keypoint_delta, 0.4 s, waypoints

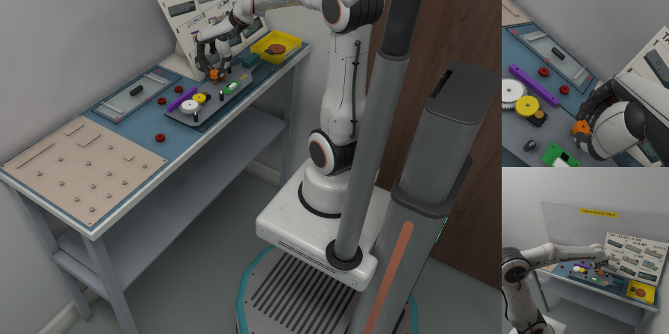R -115 806 1246, 0 100 0, -89 0 46, 18, tips 21 48 176, 34 88 178, 8 88 177, -14 61 79, -31 59 73. Base. Camera 872, 0 70 71, 100 0 0

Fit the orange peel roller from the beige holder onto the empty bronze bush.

R500509500487499507513499494t504528490i497485495m500487494r500500500l501499501 B500500500
